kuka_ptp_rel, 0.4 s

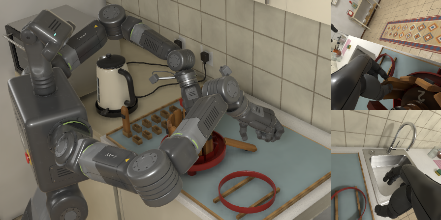R joints 139 68 -121 108 -97 70 -111, 481 -344 316, 11 23 -97, 91 -42 0, 59, tips 15 10 125, 23 84 125, 6 83 126, -10 40 66, -22 39 59. L joints 109 21 -109 94 127 -43 -49, 433 -51 187, 17 -3 -99, 23 97 1, 0, tips 15 -36 124, 16 -58 125, 7 -45 63, -10 -43 56, -22 -42 51. Torso joints 379. Base. Camera -188 -1380 1186, 31 79 -53, 91 -40 -7

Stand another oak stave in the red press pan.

L: PTP_REL {A1 -1.99, A2 -0.32, A3 -1.40, A4 0.19, A5 -1.51, A6 2.27, A7 -0.37}
